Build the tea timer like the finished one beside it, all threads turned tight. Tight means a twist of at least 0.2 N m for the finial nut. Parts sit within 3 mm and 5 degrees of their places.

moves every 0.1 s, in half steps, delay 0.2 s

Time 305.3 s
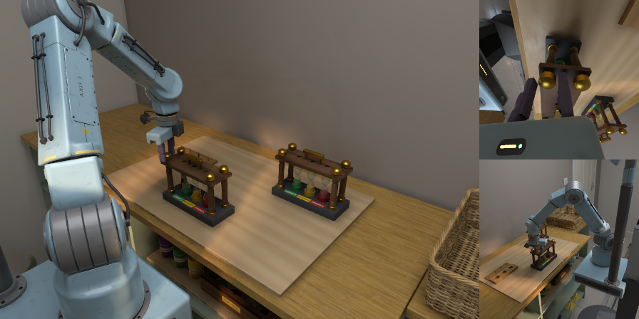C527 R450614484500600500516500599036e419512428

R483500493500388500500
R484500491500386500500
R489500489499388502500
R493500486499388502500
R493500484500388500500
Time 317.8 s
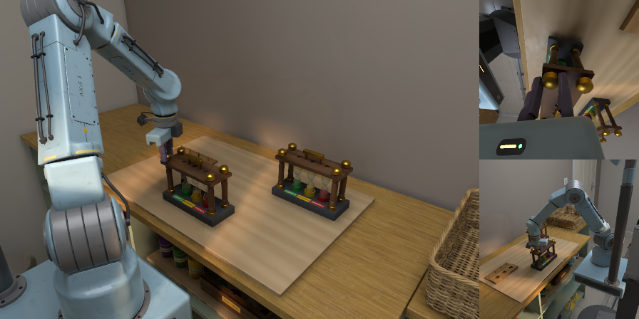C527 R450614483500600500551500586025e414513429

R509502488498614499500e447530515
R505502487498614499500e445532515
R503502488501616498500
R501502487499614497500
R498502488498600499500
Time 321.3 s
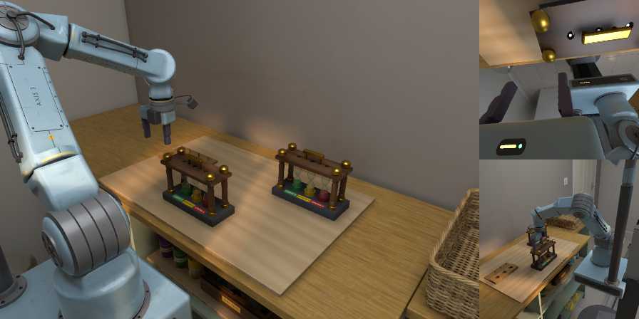C527 R450599474500600500584500446072e391520425

R499476493499462502500
R499474493500462500500
R497474492500464500500
R499474493500464500500
R499476493500464500500
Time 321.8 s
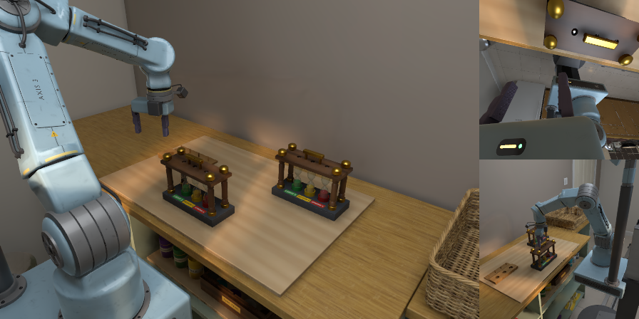C527 R450592473500600500597500476072e396513418

R497476490500464500500
R497476490500464500500
R499480493500470500500
R498486495500478500500
R498494495500484500500
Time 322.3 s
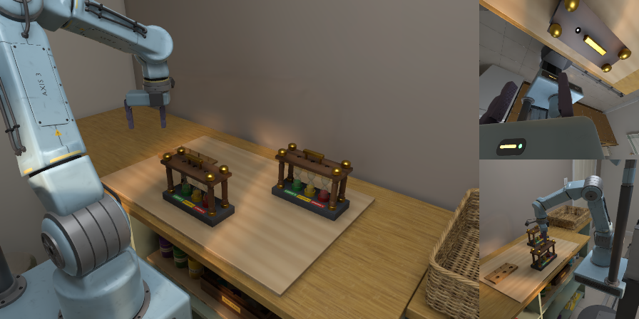C527 R449585470500600500599500512072e404505409

R499500497500492500500
R500502500
hold
R503500499500500500500
hold
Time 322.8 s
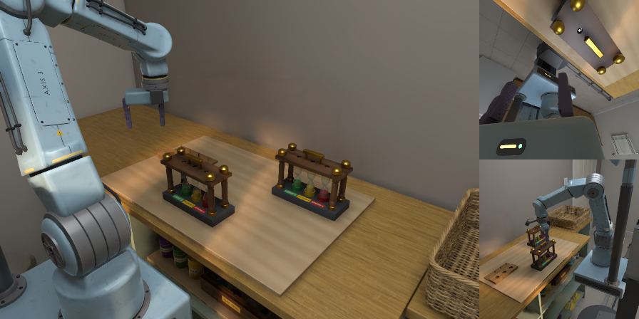C527 R449584470500600500598500519072e405504407

R500500500
hold
hold
hold
hold
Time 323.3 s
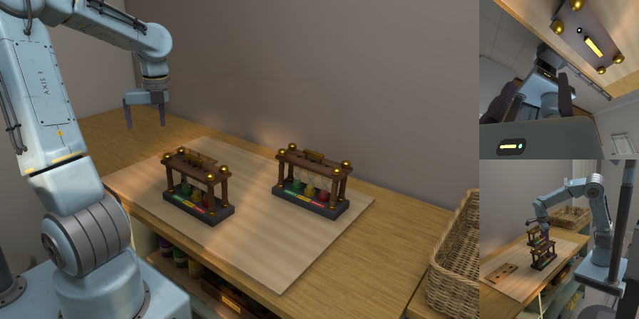C527 R449584470500600500598500520072e405504407

hold
hold
hold
hold
hold
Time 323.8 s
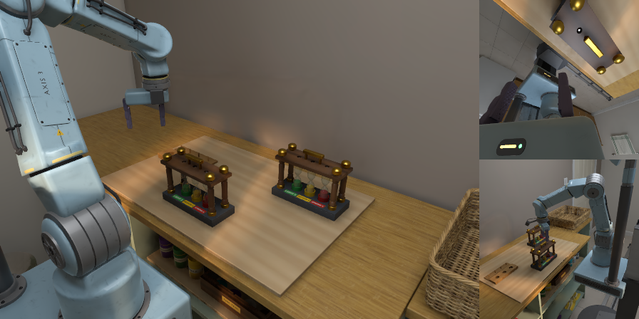C527 R449584470500600500598500520072e405504407

done
